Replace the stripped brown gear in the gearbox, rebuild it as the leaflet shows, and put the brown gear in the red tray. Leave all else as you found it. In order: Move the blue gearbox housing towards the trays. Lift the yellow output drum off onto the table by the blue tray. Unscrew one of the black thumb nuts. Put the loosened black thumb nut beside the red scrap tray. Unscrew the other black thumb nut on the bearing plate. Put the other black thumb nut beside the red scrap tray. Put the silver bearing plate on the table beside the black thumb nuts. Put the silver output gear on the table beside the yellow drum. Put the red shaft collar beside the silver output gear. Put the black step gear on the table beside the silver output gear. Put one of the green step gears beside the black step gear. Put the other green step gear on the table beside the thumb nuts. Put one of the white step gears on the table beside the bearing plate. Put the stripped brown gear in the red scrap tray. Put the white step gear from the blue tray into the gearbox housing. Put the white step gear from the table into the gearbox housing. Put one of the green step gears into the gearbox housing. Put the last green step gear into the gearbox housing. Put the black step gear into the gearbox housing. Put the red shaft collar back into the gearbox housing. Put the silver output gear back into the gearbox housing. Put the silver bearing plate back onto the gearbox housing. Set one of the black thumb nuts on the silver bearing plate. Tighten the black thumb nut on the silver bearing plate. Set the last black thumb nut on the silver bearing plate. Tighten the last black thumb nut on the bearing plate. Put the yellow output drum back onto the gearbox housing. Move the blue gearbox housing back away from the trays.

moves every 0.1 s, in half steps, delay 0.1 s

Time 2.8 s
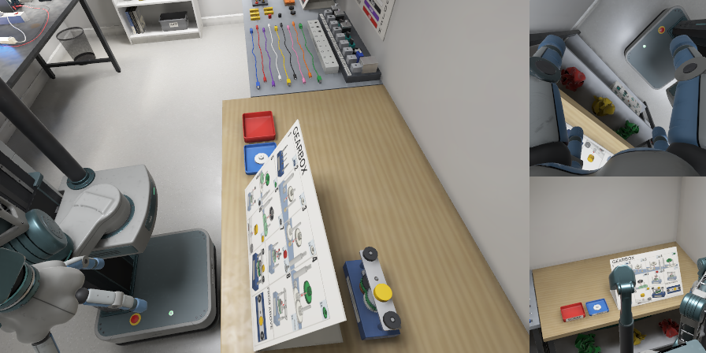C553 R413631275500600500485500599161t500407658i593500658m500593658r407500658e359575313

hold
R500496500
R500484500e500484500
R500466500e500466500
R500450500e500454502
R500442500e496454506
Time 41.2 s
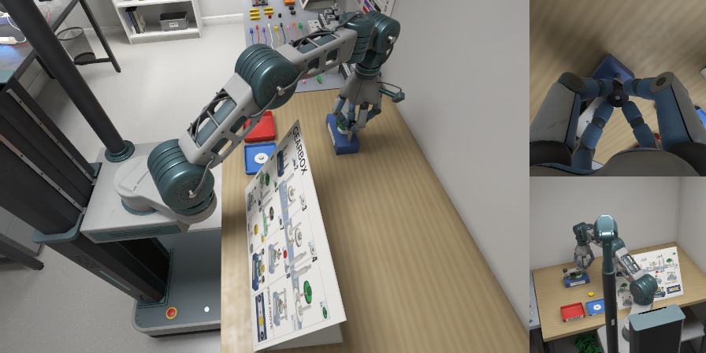C553 R556644406500600500400500498025t500478657i523500658m500522657r478500657e495579369

hold
Rt500498500r498500500
R500500498i501500500m500502500
R500500498500508500500
R500500500500546500500t500499500r499500500
R500500500500588500500e500498500
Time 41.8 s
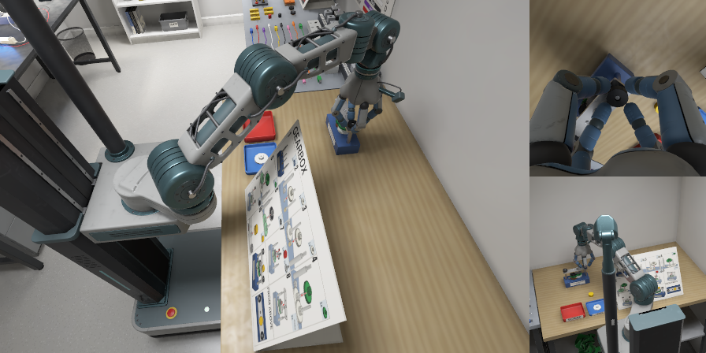C553 R556644406500600500400500500033t500474657i526500658m500526657r474500658e495579368

R498500500500608500500
R498500500500610500500m500501501
R500500500500612500500e502500502
R500500500500612500500
R500500498500612500500
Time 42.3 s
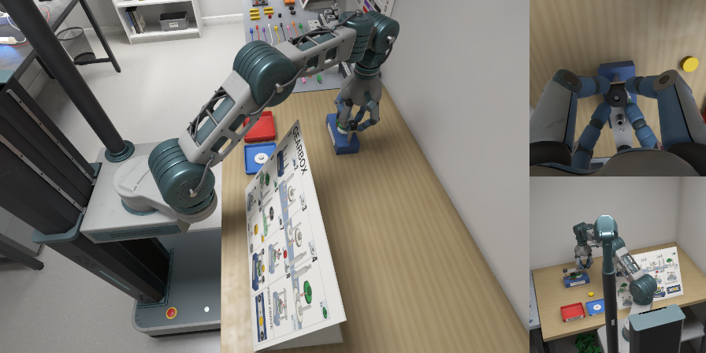C553 R556644406500600500431500573035t500473657i526500658m500527657r473500658e494578369

R500500500500612500500
R500500502500612500500e502502502
R500500500500610500500
R500500498500610500500
R500498500500612500500
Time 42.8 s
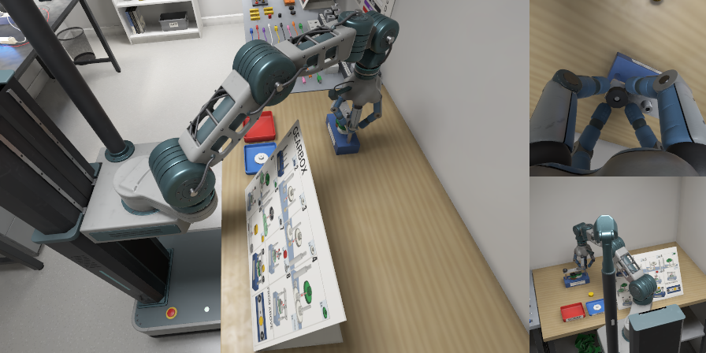C553 R556644406500600500536500593035t500473657i526500658m500527658r473500658e494577369

R500500502500612500500
R500500500500612500500
R500500498500612500500
R500498500502612500500
R500500500502610500500
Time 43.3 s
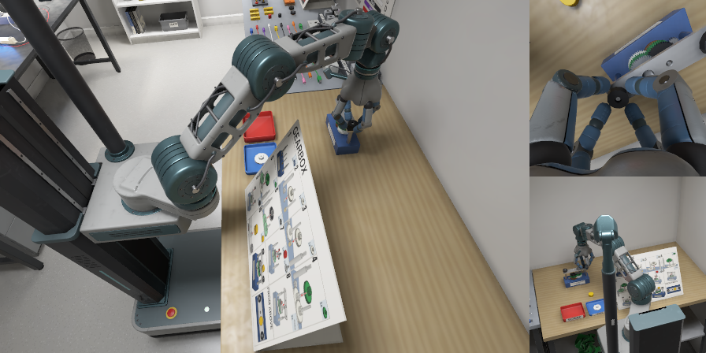C553 R556644406500600499598500517035t500473657i526500658m500527658r473500658e494575370

R500500500500610500500e500500500
R500500500500612500500
R498500500500612500500
R500498500500612500500
R500498500500612500500
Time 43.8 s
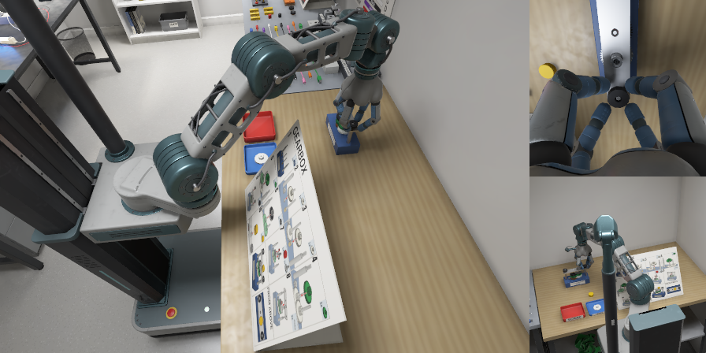C553 R556644406500600500574500432035t500473657i526500658m500527658r473500658e494574370

R500500500500612500500
R500500500500612500500e498498498
R500500500500610500500
R500500498500604500500
R500500500500566500500
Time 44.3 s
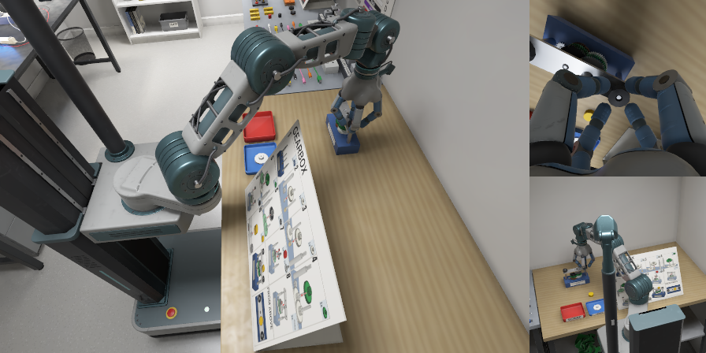C553 R556644406500600500471500404035t500473657i526500658m500527658r473500658e494572371

R498500502500524500500
R500500500
hold
Rt500505500i495500500m500494500r505500500
hold
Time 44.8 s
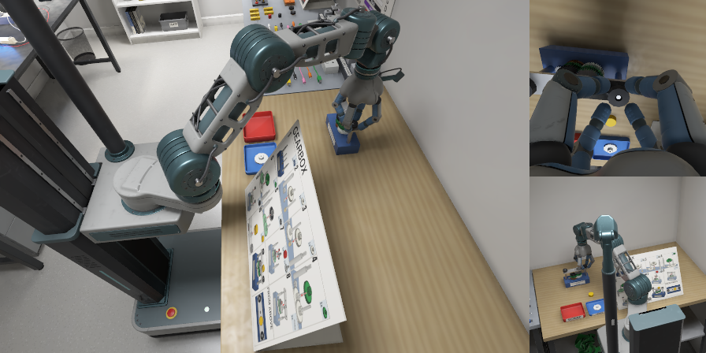C553 R556644406500600500444500417035t500473657i526500658m500527658r473500658e494571371

Rt500505500i495500500m500494500r505500500
Rt500501500i500500499m500499500r505500500
Ri500500499m500499499r505500500
Rt500502499i497500498m500496498r502500499
Rt500506497i489500496m500489495r507500496
Rt500509496i484500494m500485494r511500494
R500500500500494500500t500509496m500485494r512500494
R500498500500456498500
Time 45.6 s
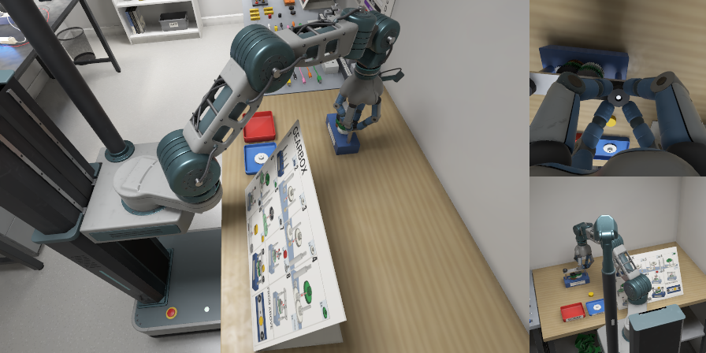C553 R556644406500600500444500417026t500478657i523500657m500522658r480500657e494571371

R500498500500414500500m500485493r512500494
R500498500500392500500t500509496i484500493m500484493r513500494
R500500500500388500500t500511496i482500492m500482492r515500493e501512494
R500498500500388500500t500512495i481500491m500480491r517500492
R500498500500388500500m501480490r517500491
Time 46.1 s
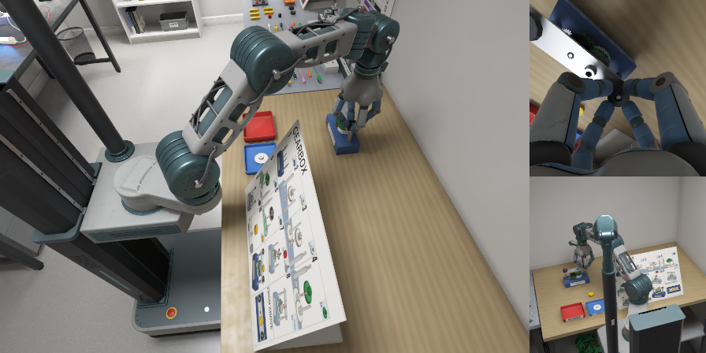C553 R556644406500600500513500401025t500478657i523500658m500522658r480500657e494572370

R500500502500388500500i480500490
R500500502502388500500m501480490
R500500502500388502500e504512496
R498500502500388500500
R498500502500388500500
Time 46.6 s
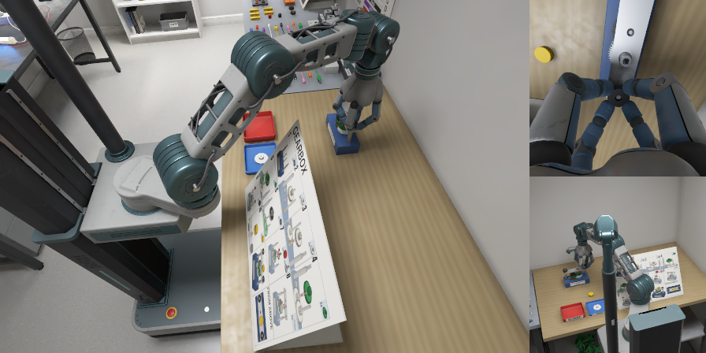C553 R556644406500600500591500459024t500479657i522500658m500522658r480500657e494574370

R498498504500386500500
R498500504498386502500
R496500502500388500500e504512498
R496498502500388500500
R496498502500388500500
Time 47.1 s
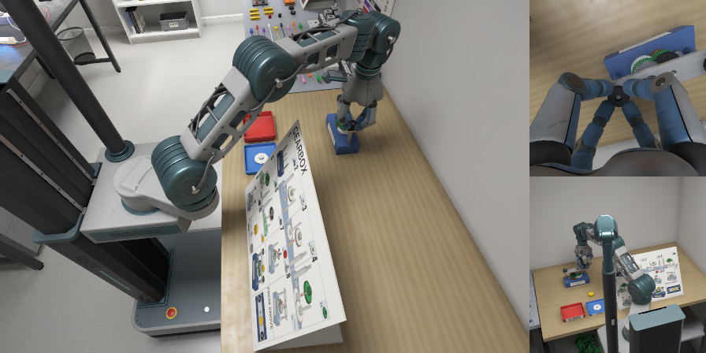C553 R556644406500600500582500557024t500479657i522500657m500522658r480500657e494576369

R496500502498388500500
R496500502498388500500
R496500502498388500500e498508502
R496500500500388502500
R494498501500388502500
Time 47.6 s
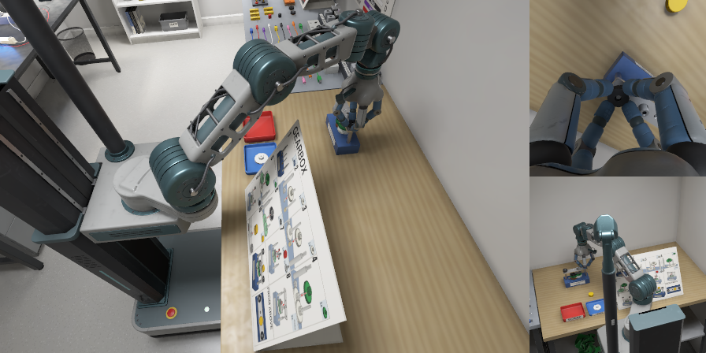C553 R557644406501600500494500600024t500479657i522500657m500522658r480500657e494577369

R496500500500388500500
R496500500500388500500
R496500500498388500500
R496500498498388500500i481500491m501480490
R496498498500394500500t500509496i486500494m501485493r513500494
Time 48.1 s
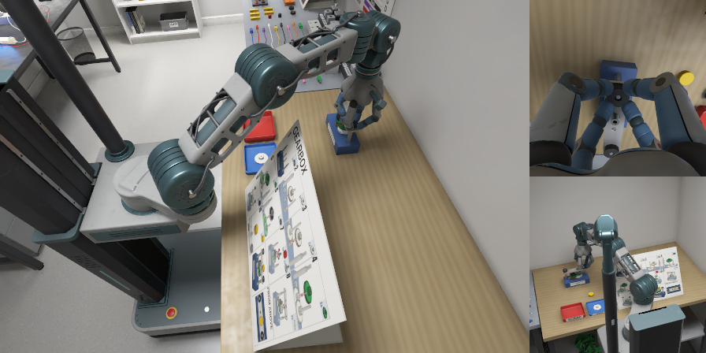C553 R556644406500600500417500556024t500479657i522500657m500521658r480500657e495579369

R496498498500432500500t500503499i495500498m500495498r504500498
Rt500499500i501500500m500501500r499500500
R498500498t500497500i503500500m500503500r497500500
Rt500496500i504500500m500505500r496500500
hold
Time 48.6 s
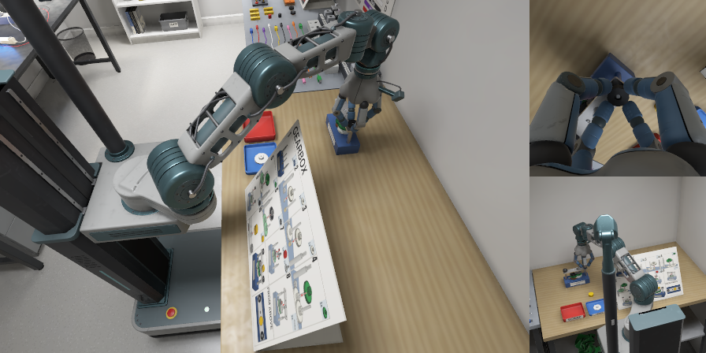C553 R556644406500600500400500498028t500476658i524500658m500523658r478500657e494579369

hold
Rm500502500r498500500
R500500500500508500500r498500500
R500500500500544500500m500500499r498500500
R500500500500586500500e498502498
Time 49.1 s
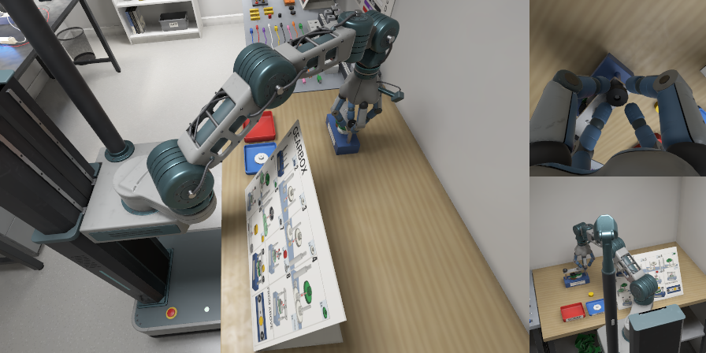C553 R556644406500600500400500501036t500473658i527500658m500527658r475500657e494578369

R500498500500608500500
R500500500500612500500
R500500500500612500500
R500500500500612500500
R500500500500612500500e500500500
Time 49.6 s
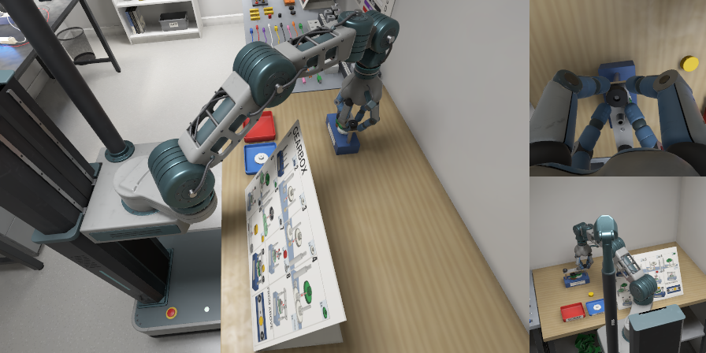C553 R556644406500600500439500580035t500473658i527500658m500527657r473500657e494578369

R500500500500610500500
R500500500500610500500
R500500500500612500500
R500498500500612500500
R500500500500612500500
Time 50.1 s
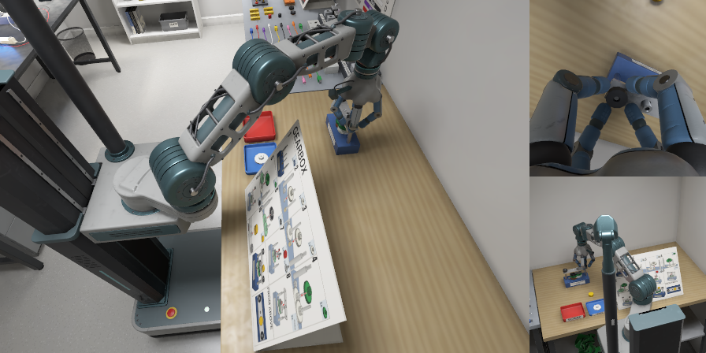C553 R556644406500600500536500593035t500473658i527500658m500527657r473500657e494577369

R500500500500612500500
R500500500500612500500e500500498
R500498500502610500500
R500500498502610500500
R500500500500612500500
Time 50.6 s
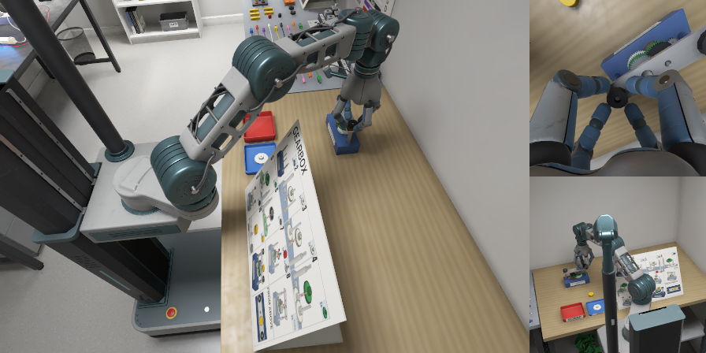C553 R556644406500600500596500527035t500473658i527500658m500527657r473500657e494575369

R500500500500612500500
R500500500500612500500e500500500
R500500498500612500500
R500500500500612500500
R500500502500610500500
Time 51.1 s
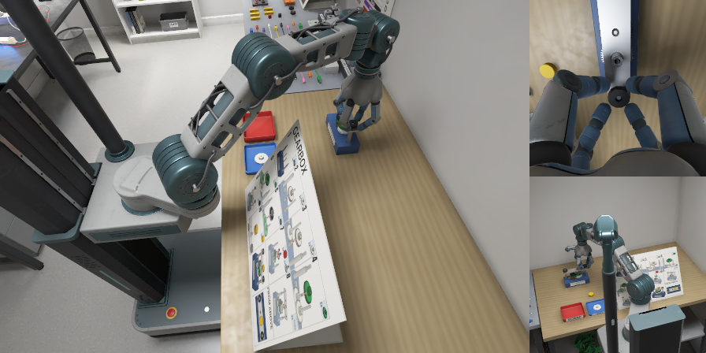C553 R556644406500600500566500425035t500473658i527500658m500527657r473500657e494574370

R500498500500612500500
R500500498500612500500
R500500500500612498500e496496500
R500500500500604500500
R500498500500566500500
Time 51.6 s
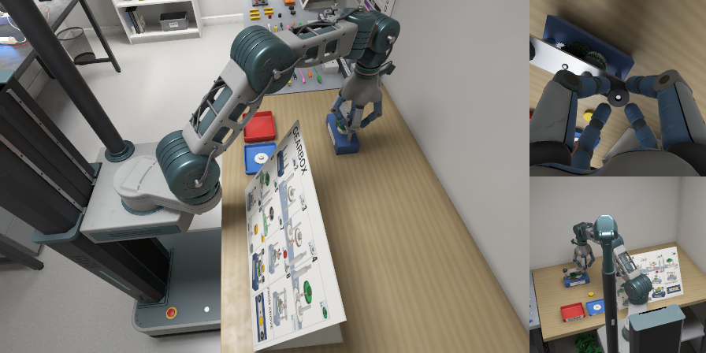C553 R556644406500600500471500404035t500473658i527500658m500527657r473500657e494572371

R500500500500524500500
hold
hold
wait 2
Rt500506499i494500499m500496500r505500500
hold
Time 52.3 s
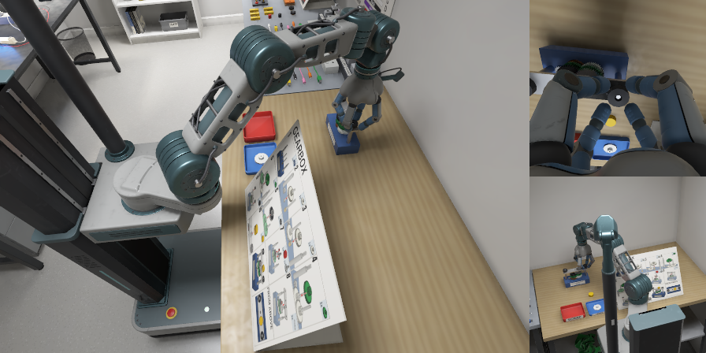C553 R556644406500600500444500417035t500473658i527500658m500527657r473500657e493572371

Rt500505500i494500500m500496500
Rt500499500i500500499m500496500r505500500
Ri500500499m500496500r501500500
Rt500501500i498500499m500499500
Rt500506498i490500497m500494497r507500497
Rt500511496i483500493m500487493r514500493
Rt500513494i479500490m500482490r519500490
Rt500510495i483500492m500486493r516500492
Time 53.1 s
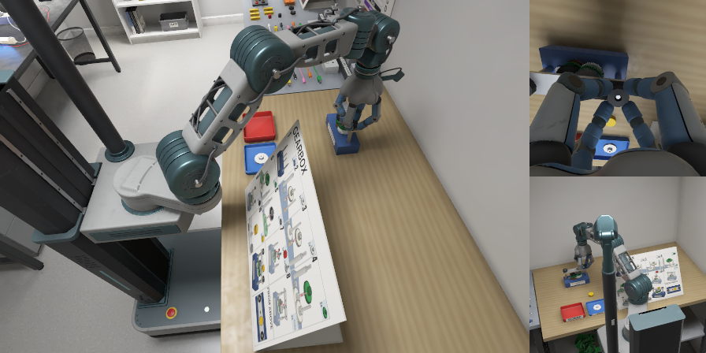C553 R556644406500600500444500417025t500478657i523500658m500522657r479500658e494572371

R500498500500476500500m500486493
R500498500500432500500i483500492
R500498500500402500500t500511495i482500491m500485492r516500492
R500498500500390500500i481500491m500483492r517500491
R500498500500388500500e499510494
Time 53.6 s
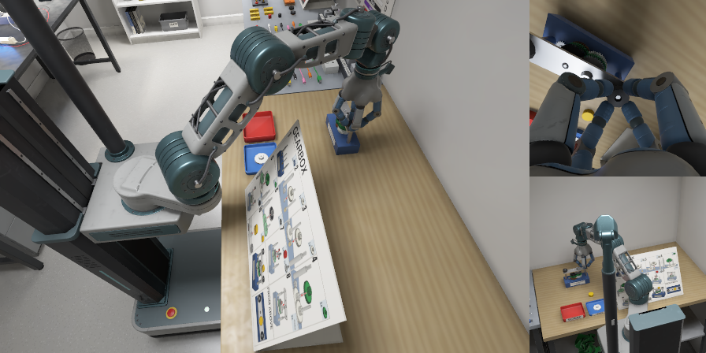C553 R556644406500600500483500402024t500479657i523500657m500521657r479500657e494572371

R498498502500388500500
R498498502500388500500
R500498502500388500500
R498498502500388500500e502510496
R498498502500388502500
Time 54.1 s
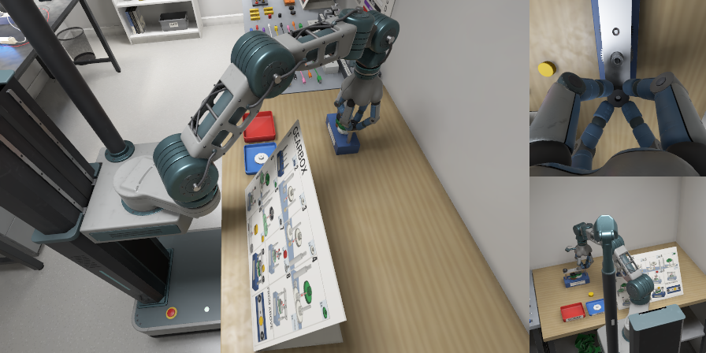C553 R556644406500600500575500434023t500479657i522500657m500521657r479500657e494573370

R498498502500388502500
R498498502500388500500
R498498502500386500500
R498498502500386500500i481501490r518501491e502510498
R498498502500388500500
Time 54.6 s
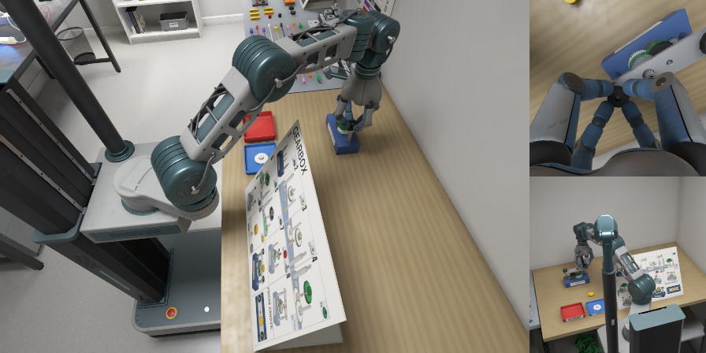C553 R556644406500600500592500539023t500479657i522500657m500521657r479500657e494575369

R496498502500388500500i481501491m499484492r518501491
R496498502498388500500i481501491m499483492r518501491
R496498502498388500500t500511495i481501491m499483492r517501492
R496498502500388500500i481501491m499483492r518501491e502506500
R496498500500388500500i481501491m499484492r518501491
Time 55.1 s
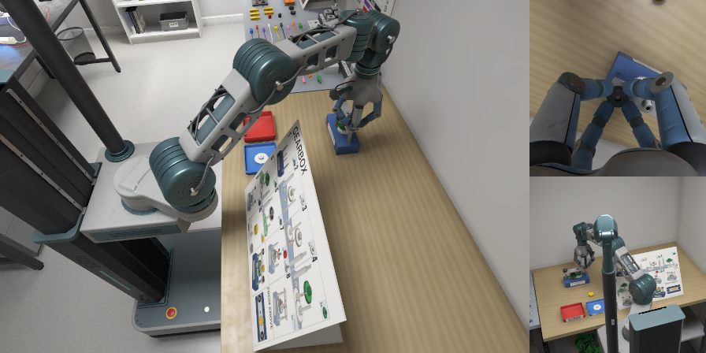C553 R556644406500600500514500599023t500479657i522500657m500521657r479500657e494576369

R496498500500388500500i481502491m499484492r518502491
R496498500498388500500i481502491m499484492r518502491
R496498500498388500500i481502491m499484492r518502491e500510502
R496498500500388500500i481502490m499484492r518502491
R496498500500388500500i481502490m499484492r518502491
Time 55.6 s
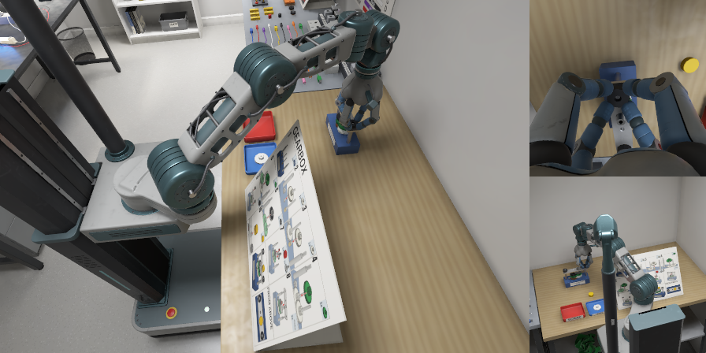C553 R556644406500600500423500564023t500479657i522500657m500521657r479500657e494578369

R498498500500388500500i481502490m498484492r518502491
R498498500500412500500t500506498i490501496m499492497r509501496
R498498500500456500500t500499500i499500500m500499500r499500500
Rt500498500i502500500m500502500r498500500
Rt500496500i504500500m500504500r496500500
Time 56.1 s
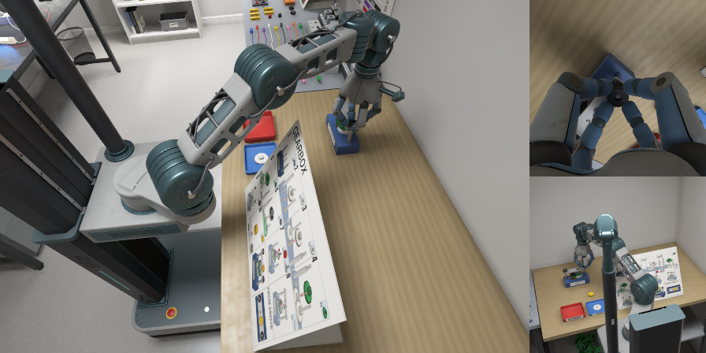C553 R556643406500600500400500499025t500478657i523500658m500521657r478500657e495579368

hold
hold
Rm500502500r498500500
hold
R500500500500524500500
R500500500500568500500t500499500m500501500r499500500e500506500
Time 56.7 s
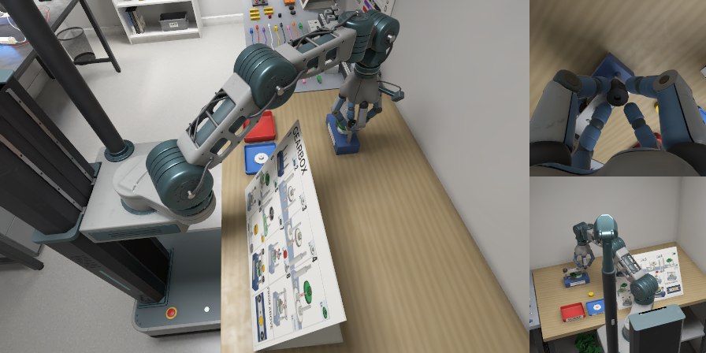C553 R556643406500600500400500499033t500474657i527500658m500526657r474500657e495579368

R500500500500600500500
R500500498500610500500
R500500500500612500500
R500500500500612500500
R500500500500612502500
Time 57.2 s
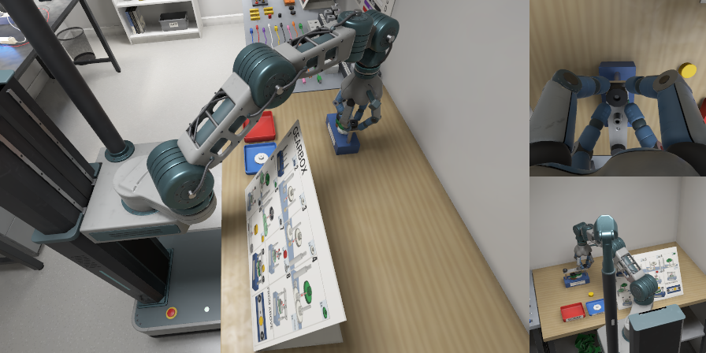C553 R556643406501600500424500565035t500473657i527500658m500527657r473500657e494578368

R500500500500610502500
R500500500500610500500e500502500
R500498500500612500500
R500498498500612500500
R500500500500612500500
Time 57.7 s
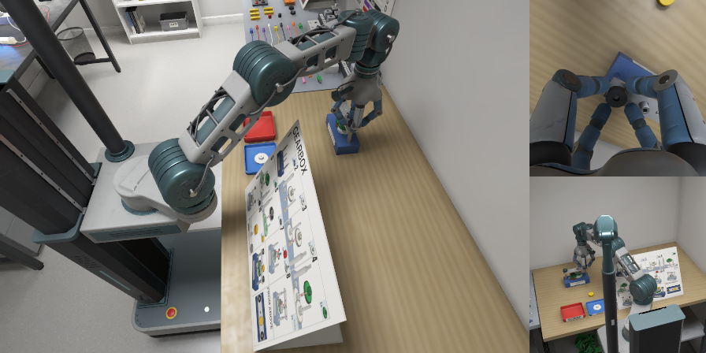C553 R556643406500600500526500596035t500473657i527500658m500527657r473500657e494577369

R500500500500612500500
R500500500500612500500
R500500500500610500500e500500500
R500500500500610500500
R500500498500612500500
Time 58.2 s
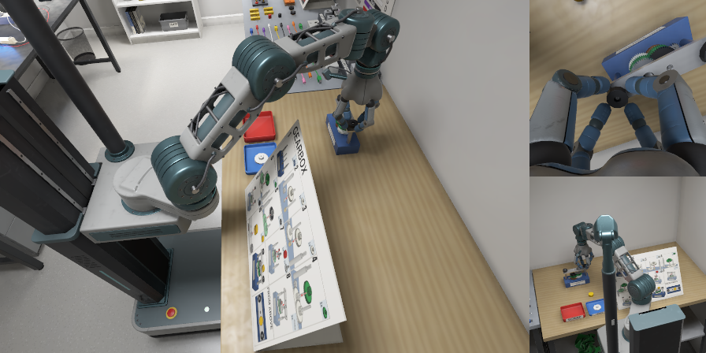C553 R556643406500600500596500528035t500473657i527500658m500527657r473500657e494576370

R500500500500612500500
R500500500500612500500
R500500500500612500500
R500500500502612500500e500496496
R500500500500612498500
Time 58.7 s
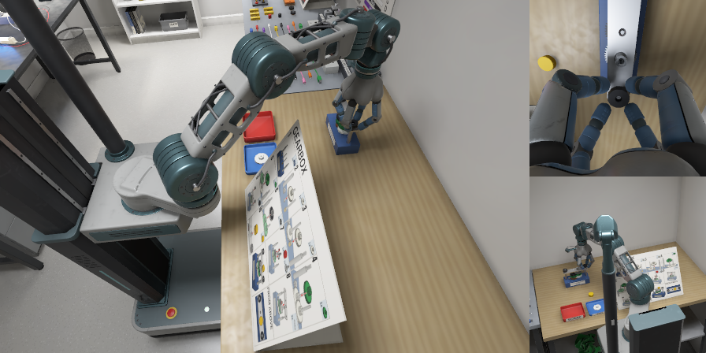C553 R556643406499600500574500432035t500473657i527500658m500527657r473500657e494574370

R500498498500612500500
R500498500500610500500
R500500500500610500500e498496500
R500500500500612500500
R500500500500588500500
